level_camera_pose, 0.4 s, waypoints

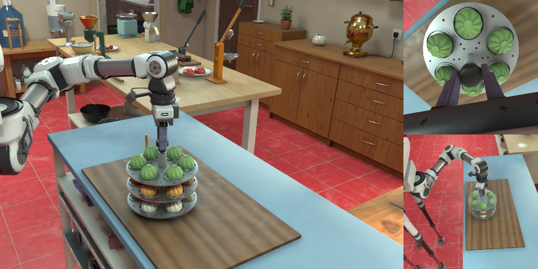R -95 490 1054, 0 100 0, -21 0 98, 34. Base. Camera 706, 1 40 92, 100 -4 0
R476623514500600500479500598034 B500500500

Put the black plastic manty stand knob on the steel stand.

R476623514500600499501501600045
